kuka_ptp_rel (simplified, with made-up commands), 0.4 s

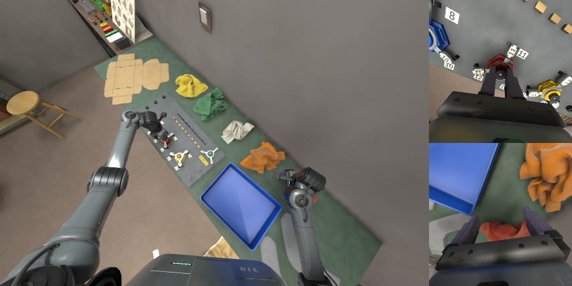R joints -19 15 -2 125 43 -110 56, 299 -330 143, 0 0 -100, 100 0 0, 94. L joints 35 21 -11 49 -73 -65 -140, 547 340 56, 0 0 -100, -48 -88 0, 23. Torso joints 561. Base. Camera 216 4 868, 36 2 -93, 7 -100 0

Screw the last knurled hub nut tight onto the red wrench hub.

L: PTP_REL {A1 0.90, A2 1.26, A3 -3.59, A4 -0.21, A5 -0.93, A6 3.04, A7 -8.42}
L: GRIP(38.1)
